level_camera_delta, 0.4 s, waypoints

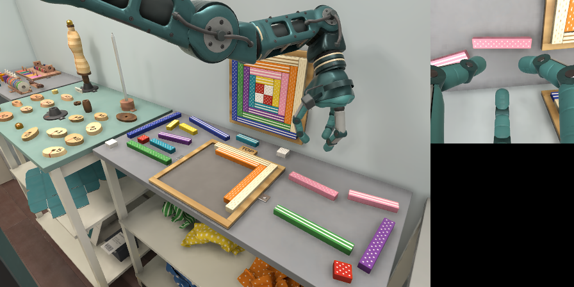R 233 319 538, 0 100 0, -26 0 97, 44, tips 0 -30 153, 26 15 152, -26 15 153. Base. Camera 472, -2 52 86, 100 3 0

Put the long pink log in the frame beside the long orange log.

R501607500500500500499i500500501m500500500 B500500500
